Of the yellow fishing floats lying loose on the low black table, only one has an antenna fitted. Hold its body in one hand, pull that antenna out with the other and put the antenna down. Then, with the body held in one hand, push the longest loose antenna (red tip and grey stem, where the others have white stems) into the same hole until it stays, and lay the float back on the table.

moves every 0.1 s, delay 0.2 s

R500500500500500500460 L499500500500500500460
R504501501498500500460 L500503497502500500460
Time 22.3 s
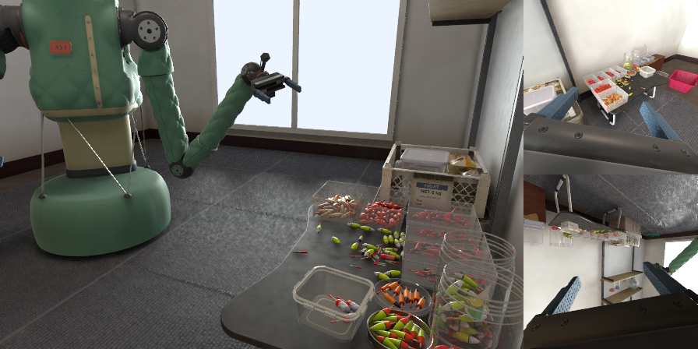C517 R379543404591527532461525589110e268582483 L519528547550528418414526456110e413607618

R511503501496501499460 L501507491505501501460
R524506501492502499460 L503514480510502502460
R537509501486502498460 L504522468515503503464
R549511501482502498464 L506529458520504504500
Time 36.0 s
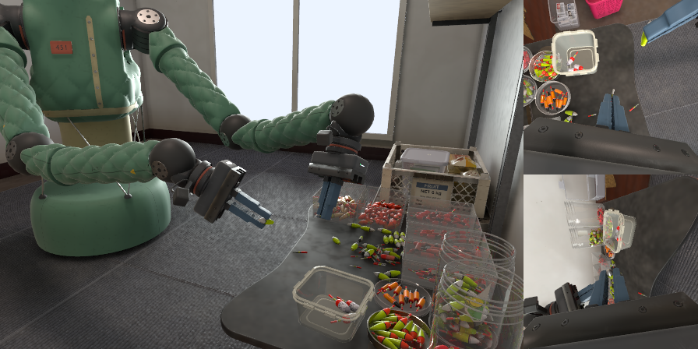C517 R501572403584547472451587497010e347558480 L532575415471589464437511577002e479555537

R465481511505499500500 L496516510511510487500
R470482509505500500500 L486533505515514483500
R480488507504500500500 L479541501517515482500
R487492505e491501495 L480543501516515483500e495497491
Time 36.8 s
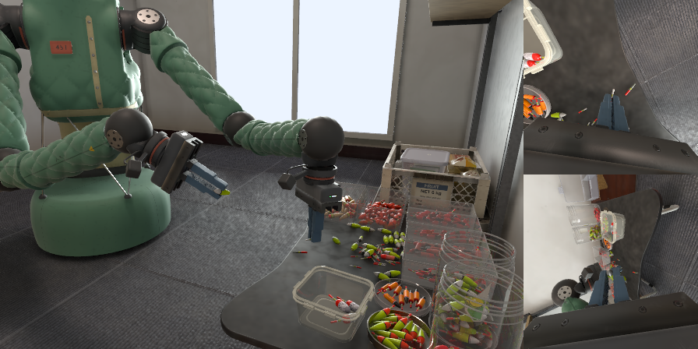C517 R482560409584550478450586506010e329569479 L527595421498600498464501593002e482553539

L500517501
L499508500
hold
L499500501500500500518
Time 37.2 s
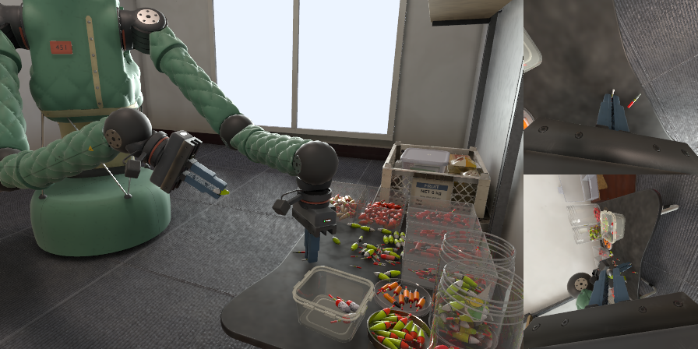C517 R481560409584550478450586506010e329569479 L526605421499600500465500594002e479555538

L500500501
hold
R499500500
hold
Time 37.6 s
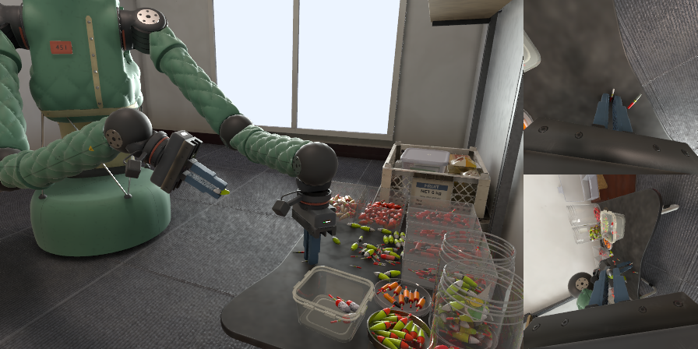C517 R481560409584550478450586506010e329569479 L526605421499600500466500594018e479556538

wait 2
L499494501
L499488502500501500500
L498483505500506499500
L496482510500513499500
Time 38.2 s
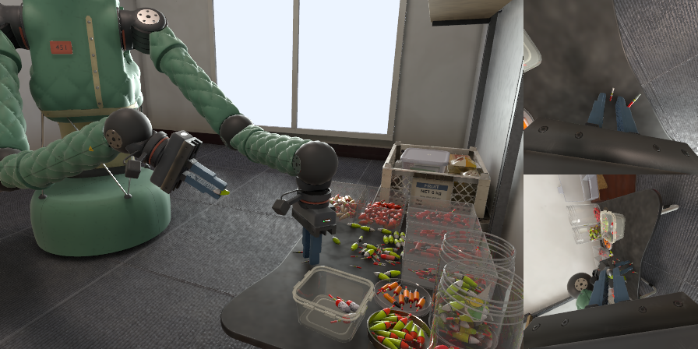C517 R481560409584550478450586506010e329569479 L526604421499600500466500594020e479556538

L494488516500521500500
L493496520500525500500
L494502517501520500500
L495504511501513500500
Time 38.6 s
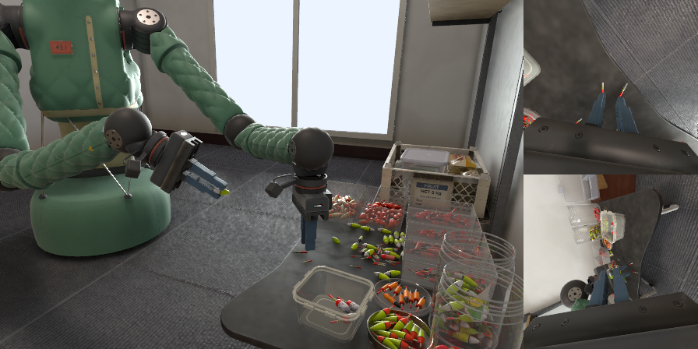C517 R481560409584550478450586506010e329569479 L524598426500600500487500599020e482556543

hold
L499500502500502500500
hold
hold
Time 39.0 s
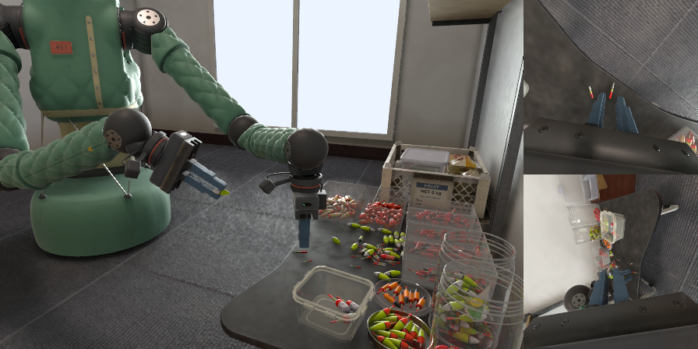C517 R481560409584550478450586506010e329569479 L523599429500600500504500600020e485558549

L500504500
L500509500
L500513501
L500513501e499500498
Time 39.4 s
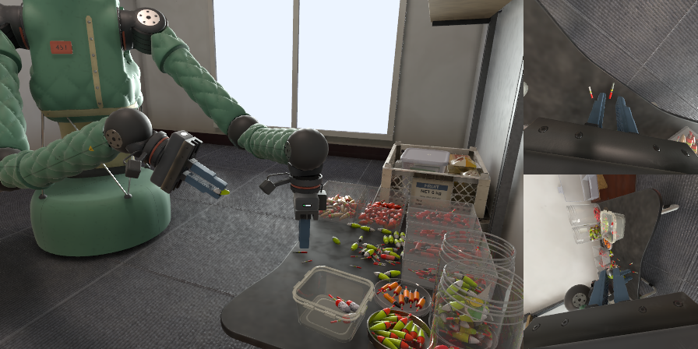C517 R481560409584550478450586506010e329569479 L523600429500600500504500600020e485558549

L500510501
L500506500
hold
hold
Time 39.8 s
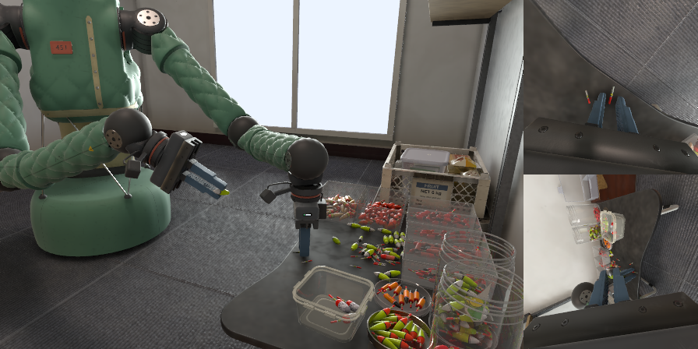C517 R481560409584550478450586506010e329569479 L523605430500600501504499600020e485559549

L500501500500500500481
hold
hold
hold
hold
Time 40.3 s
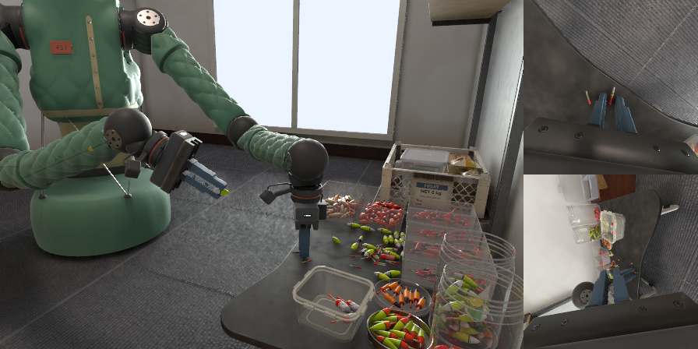C517 R481560409584550478450586506010e329569479 L523605429500600500504500600006e484559549

hold
Re498494493
Re490487481
Re484481472
Re484478470
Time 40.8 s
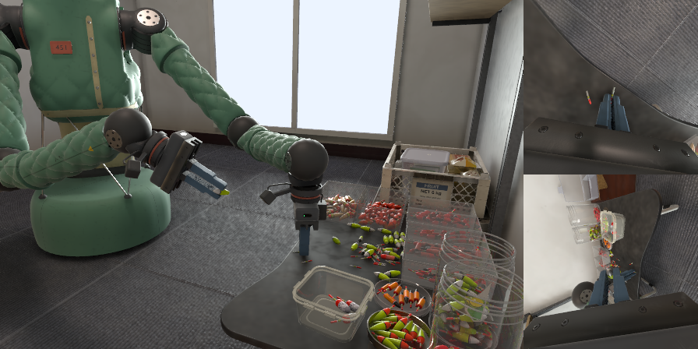C517 R481560409584550478450586506010e328568478 L523605429500600500504500600003e484558549

Re485476471
Re486474472
Re487472472
Re489471473
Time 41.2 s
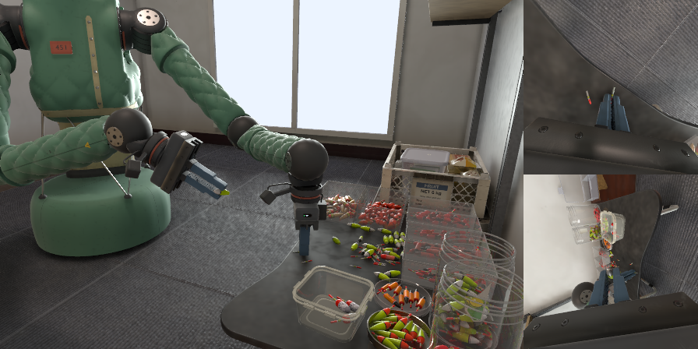C517 R481560409584550477450586506010e321560467 L523605429500600500504500600003e484558549

Re491471475
R500500501e494471477 L500499502
R503502502e501481487 L500494502
R507504503e509492497 L500486501499499500500
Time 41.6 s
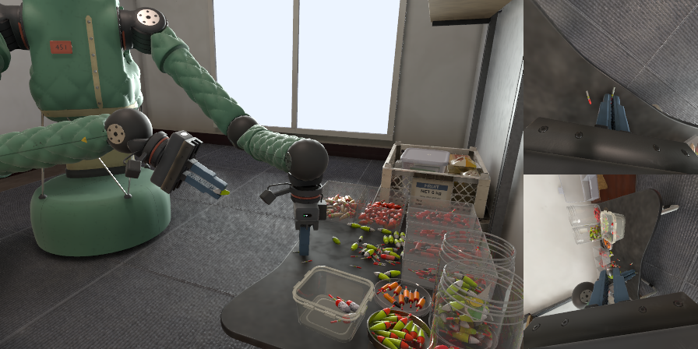C517 R481560409584550477450586506010e315549456 L523605429500600500504500600003e484558549

R515508505e518499505 L502476500499496502500
R522511506e526500509 L505472501498491505500
R528515507e532500512 L510475501497484509500
R529517507e534499513 L515482502497477512500
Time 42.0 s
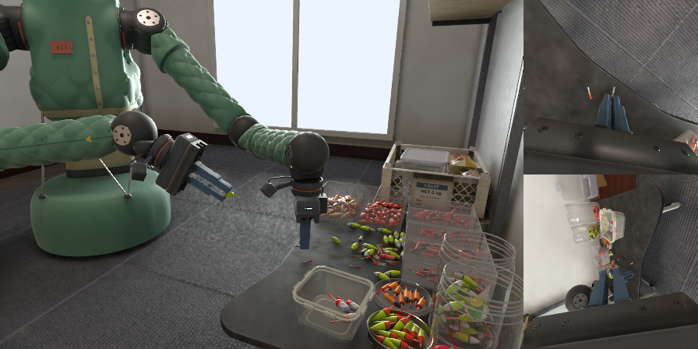C517 R485562410584550478450586506010e317545453 L524600430499600500501500600003e486558549

R531518509e536498515 L518486502498473515500
R530517509e536497516 L518488502499472515500
R530516508e536496516 L517489501500473515500
R530517508e538495517 L513490500500475515500
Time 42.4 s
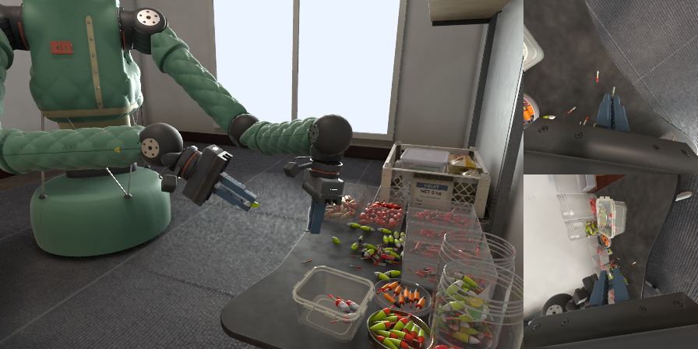C517 R497569413584550478450586506010e329545458 L529592430483598493472502596003e485556547

R530517508e538490516 L502493495500483511500
R531516509e539485516 L493496491501490506500
R528515507e538485517 L489499490501496502500
R525514507e537488519 L491500493
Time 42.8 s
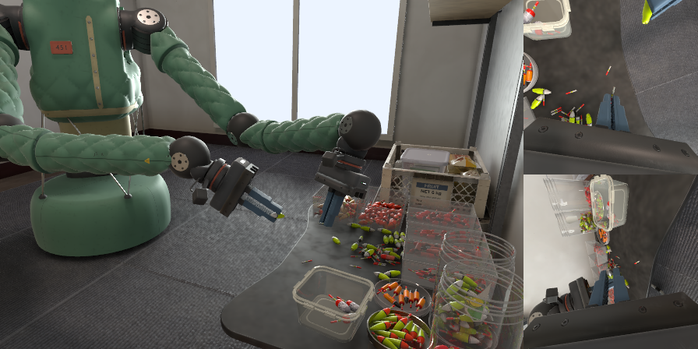C517 R510577416584550478450586506010e343543464 L534588430467593485442493581003e484554543

R518510506e530492517 L494500496
R511506505e521494512
R504502502 L499499500
hold
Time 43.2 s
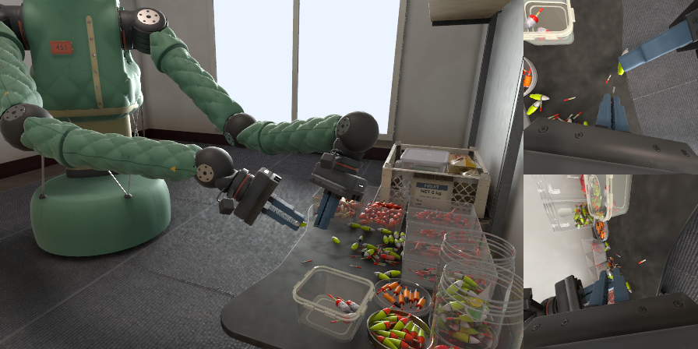C517 R521582419584550478450586506010e356538470 L531588426466593484439491579003e482554540

hold
R498500501
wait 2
L499499500
L498499499
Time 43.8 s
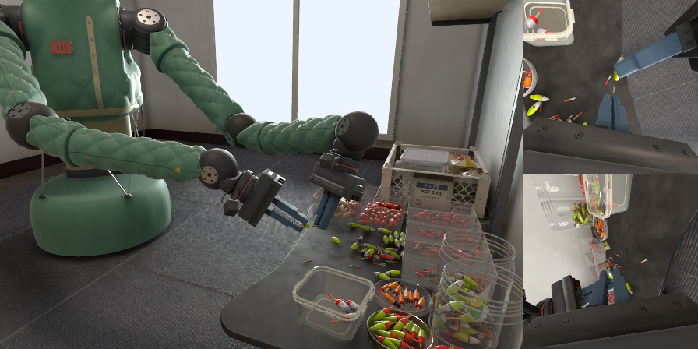C517 R522583419584550478450586506010e357538471 L531588426466593484439491579003e482555540

L497499498
L496499498500499500500
L496498498
L496497498
L496497497
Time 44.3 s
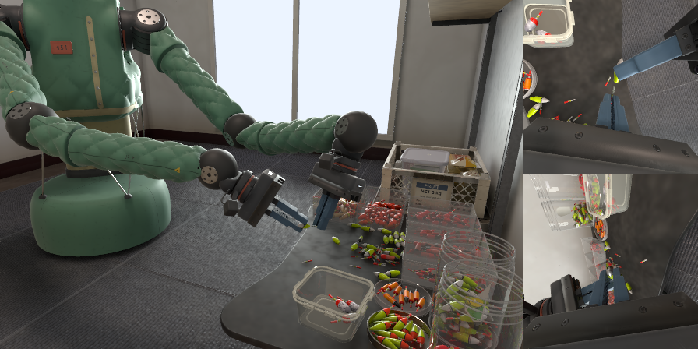C517 R522583419584550478450586506010e357538471 L530588426466593484439491579003e482555540

L496497497
L496497497
L496497497
L495497497
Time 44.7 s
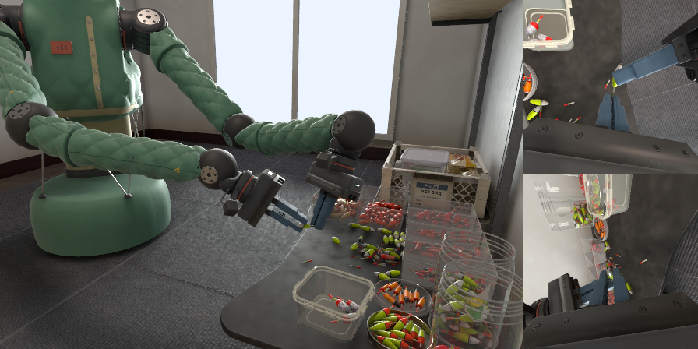C517 R522583419584550478450586506010e357538471 L529587424466593484439491578003e481555539

L495497497
L495497497
L495497497
L497498498
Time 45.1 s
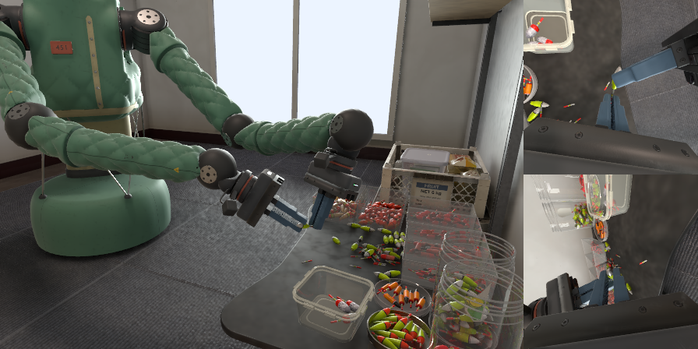C517 R522583418584550477450586506010e357538471 L528586424467593485438491578003e481555539

L499498500
L500499501
L500499501
L500500501
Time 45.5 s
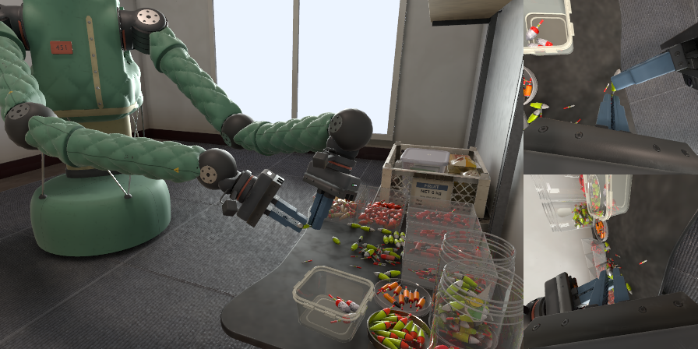C517 R522583418584550478450586506010e357538471 L527586423466593485438491578003e481555538

hold
hold
hold
L500499501
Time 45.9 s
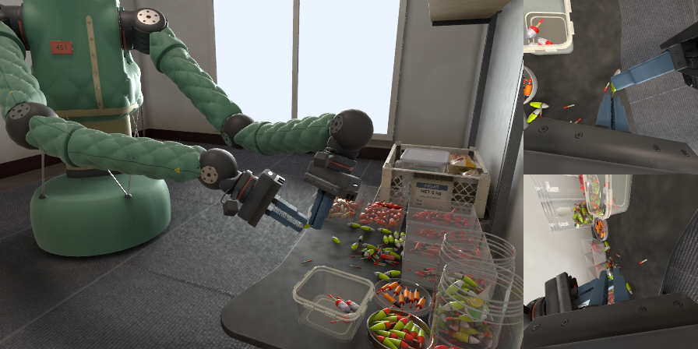C517 R522583419584550478450586506010e357538471 L528586423466593484439491578003e481555539

hold
L501500501
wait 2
L500499501
R498499501500500500518
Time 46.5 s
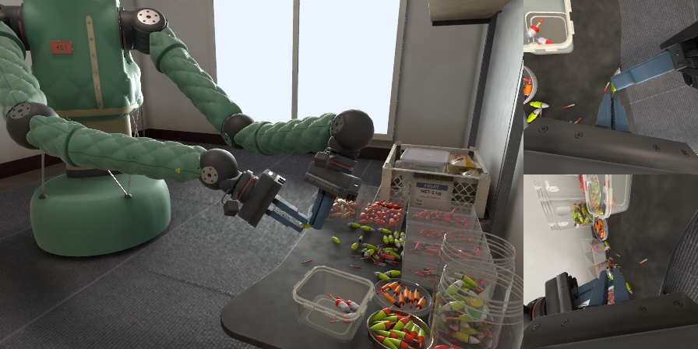C517 R522583419584550478450586506010e358538471 L528586424466593484439491578003e481555539

hold
hold
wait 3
R495497501
R489493500
